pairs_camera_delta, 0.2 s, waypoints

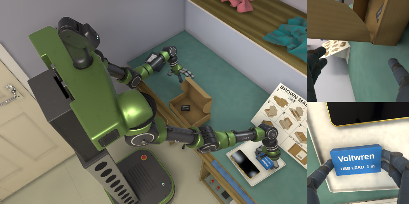R 619 323 1335, 11 56 82, -50 -68 54, 84, tips 0 -52 145, 12 48 146, -12 49 146. L 229 -131 1591, 60 77 -21, -17 38 91, 116, tips 0 67 146, 12 -66 146, -12 -66 146. Base. Camera 2121, -11 -56 -82

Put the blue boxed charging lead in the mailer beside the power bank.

R: position x=+0 y=+0 z=-1 grip=-17 thumb thumb_x=+0 thumb_y=+12 thumb_z=+0 index index_x=+0 index_y=-11 index_z=+0 middle middle_x=+0 middle_y=-11 middle_z=+0 | L: position x=+0 y=+0 z=+0 grip=-1 index index_x=+0 index_y=+0 index_z=+0 middle middle_x=+0 middle_y=+0 middle_z=+0 | base forward=+0 left=+0 turn_left=+0.0
